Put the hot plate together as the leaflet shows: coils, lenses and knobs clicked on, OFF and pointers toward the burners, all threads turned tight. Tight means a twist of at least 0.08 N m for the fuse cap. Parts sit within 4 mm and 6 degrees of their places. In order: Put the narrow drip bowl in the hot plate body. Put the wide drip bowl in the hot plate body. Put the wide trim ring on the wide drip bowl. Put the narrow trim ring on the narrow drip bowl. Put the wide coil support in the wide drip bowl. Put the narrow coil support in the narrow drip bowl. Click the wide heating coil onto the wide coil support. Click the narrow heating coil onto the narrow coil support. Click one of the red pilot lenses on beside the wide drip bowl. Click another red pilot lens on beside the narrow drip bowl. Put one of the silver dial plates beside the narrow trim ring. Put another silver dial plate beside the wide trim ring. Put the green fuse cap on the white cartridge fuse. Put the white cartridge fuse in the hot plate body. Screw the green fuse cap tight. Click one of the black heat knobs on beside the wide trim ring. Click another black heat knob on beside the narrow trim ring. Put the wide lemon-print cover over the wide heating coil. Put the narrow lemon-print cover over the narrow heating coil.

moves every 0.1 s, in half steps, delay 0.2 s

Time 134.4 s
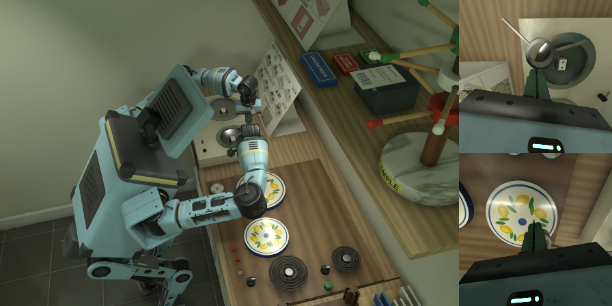C545 R502832551500600500448500585002e500782475 L499827620499600501400499501002e428780648

L498500504 B502508559
B502508567
B502508569
B502508567
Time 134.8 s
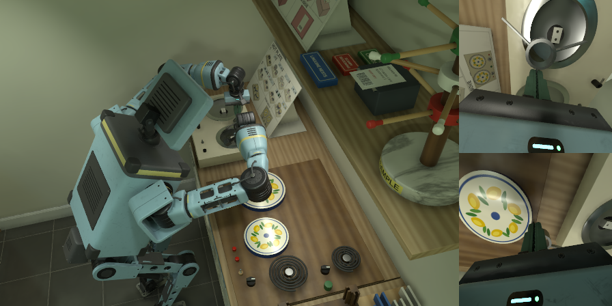C545 R495832575500600500434500576002e506782500 L481827643499600501401499484002e407780658

B502507561
B502506550
B502504536
B501502519
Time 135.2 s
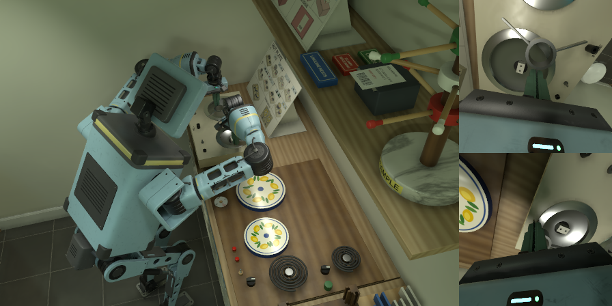C545 R484832599501600500422501562002e508782527 L457827663499600500406499466002e382780665

hold
hold
hold
hold
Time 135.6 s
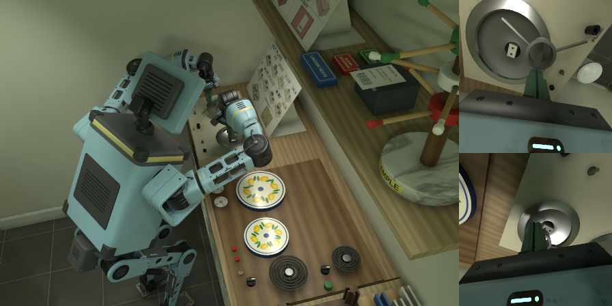C545 R481832603501600500420500560002e508782532 L453827666499600500407499463002e377780666

hold
R499500503500492500500 L509502511500488500500
R496502505500482500500 L521506523500476500500
R495506508500474500500 L530512531500466500500
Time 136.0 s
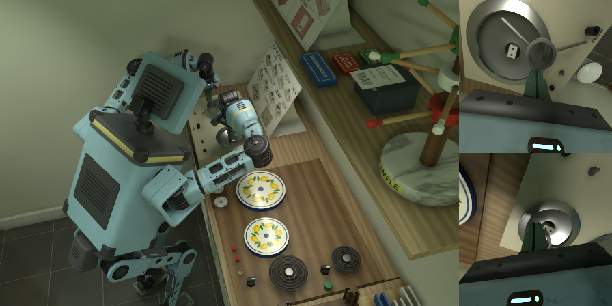C545 R481832603500600500418500558002e508782532 L453827667499600500408499460002e378780666

R494506510500470500500 L533516536499460498500
R496506509500470500500 L529518534499462498500
R497506507500472500500 L523520526500470500500
R496510505500480500500 L514526515
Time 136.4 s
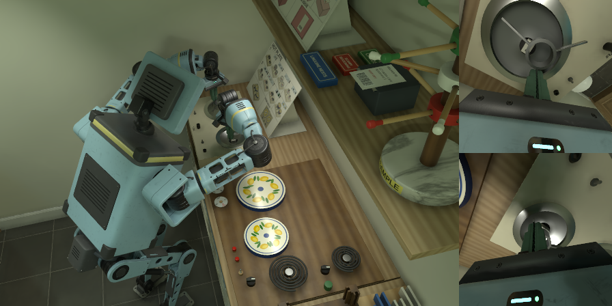C545 R480833605500600500408500540002e507784534 L460830674499600499422499437002e385782663

R498514504502490499500 L508532505502496499500
R499510503 L503522501
hold
hold
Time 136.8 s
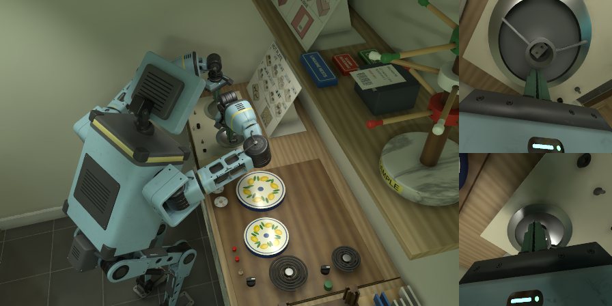C545 R480835606500600500405500531002e507785535 L462836676499600500427499432002e387785662

hold
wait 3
R497516499498498501500 L501516502498500501500
R496532500 L502530503
R498534501498500501500 L501532502498500501500
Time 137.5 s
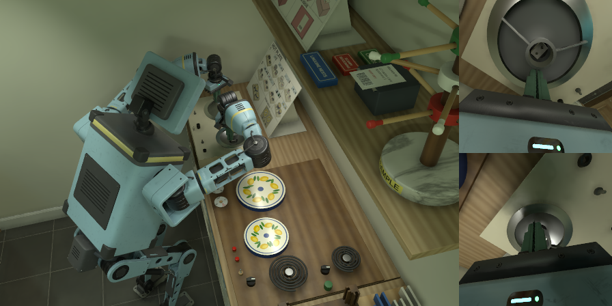C545 R479836606500600500405500530002e507786535 L462837676499600500427499432002e387786662

R500522500 L500520500
hold
R499502498 L500502500
R500502500 L500502500
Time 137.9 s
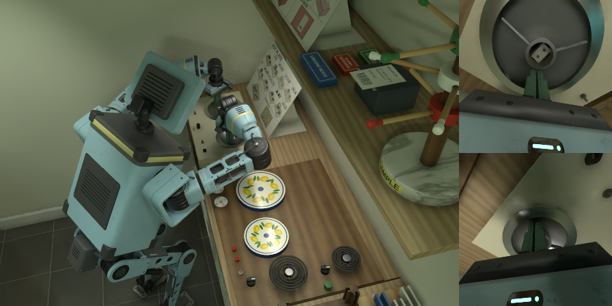C545 R479841606500600500405500530002e507789535 L462842677499600499427498432002e388788663

hold
R500502500498500501510 L500502500500500500510
L500502500500500500509
R500500500 L500500500
hold
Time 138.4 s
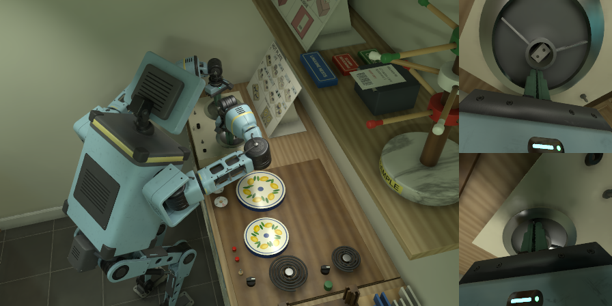C545 R479842606500600499405500530012e507789536 L462842677499600499427499432011e387788663

R500494500 L500496500
R501476502 L500492500
R504458502500502500500 L500486500
R509464507498518504500e493476504 L500482500
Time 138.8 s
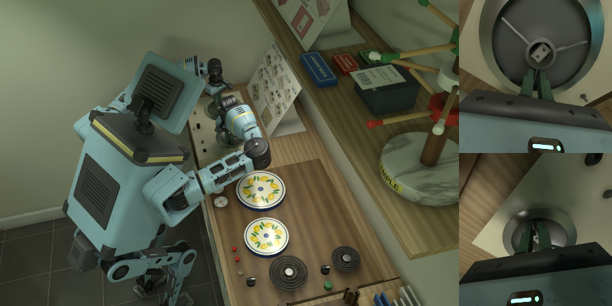C545 R479841606499600499405500530012e507788536 L462841677499600499427498432011e387788663

R516482511493538509500 L499480498
R520494514490552511500 L500480496
R519498512488560512500 L502482492
R517500513489562513500 L502486480500502500500
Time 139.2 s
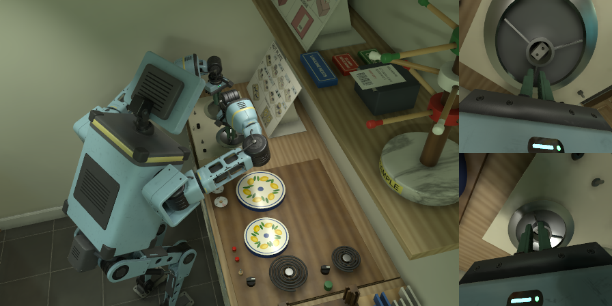C545 R482834608495600496412497548012e506785537 L462837676499600499427498432011e387786662

R521500516489562513500 L500490469500504500500
R522500517489562513500 L501496462500504500500
R522500517491562512500 L502498460500504500500
R523500519491562512500e499500505 L502500457500504500500
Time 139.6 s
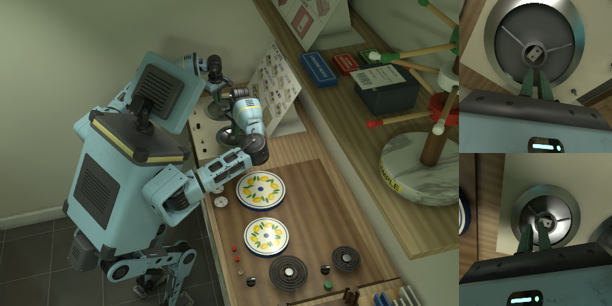C545 R486834611483598493443496582012e505787540 L462835672499600499425499433011e387784662

R523500519491560512500 L501500455500506500500
R522498522495560515500 L501500455e501492497
R522498524500562516500 L504498456500504500500e504490495
R523498523505562516500 L504500456500504500500e504492495
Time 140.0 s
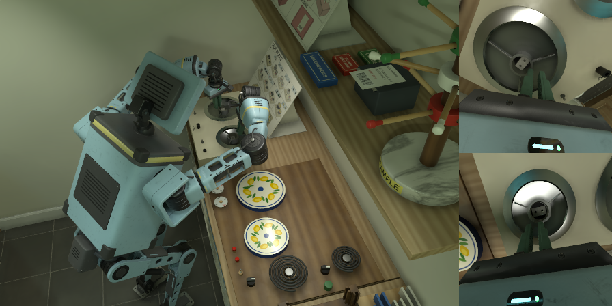C545 R491834615471596497486499599012e505788540 L462835662499600499423499436011e387783662

R525500522508562514500 L503502454500506500500
R526500524508562514500 L502502457
R527498526508562514500 L502500460500504500500
R527496526508562514500 L500500465498504501500
